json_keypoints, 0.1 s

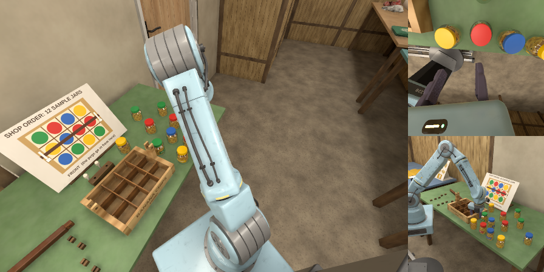R 506 -153 166, 10 13 -99, 74 -67 -2, 58. Base. Camera 5 140 751, 55 -38 -74, -57 -82 0
{"arm": {"points": [494.5, -168.6, 284.4, 477.5, -126.5, 166.7, 534.9, -179.0, 165.3]}, "base": [0.0, 0.0, 0.000]}

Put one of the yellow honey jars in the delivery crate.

{"arm": {"points": [496.9, -127.0, 267.7, 476.4, -85.7, 150.3, 541.0, -129.1, 149.6]}, "base": [0.0, 0.1, 0.000]}
